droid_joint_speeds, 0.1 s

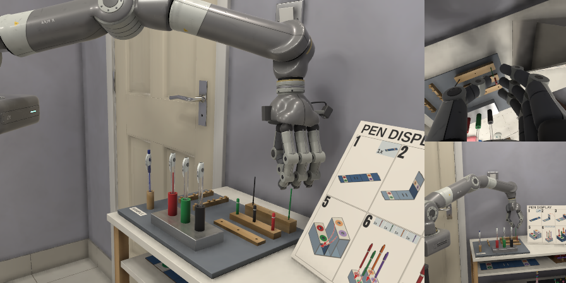R joints 1 69 -22 39 -10 83 36, 825 -150 896, 5 -14 -99, 29 -95 14, 15, tips 0 -20 176, 30 18 178, 0 18 178, -30 18 178. Torso joints 751. Base. Camera 648 -931 1118, 1 98 -19, 100 0 3

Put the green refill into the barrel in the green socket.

[0.04, 0.14, 0.01, -0.18, -0.03, 0.14, -0.05, 0.90, 0.000, 0.000, 0.000, 0.000, 0.000, 0.000, 0.000, 0.000, 0.000, 0.000, 0.000, 0.000, 0.001, 0.000, 0.000, 0.00]
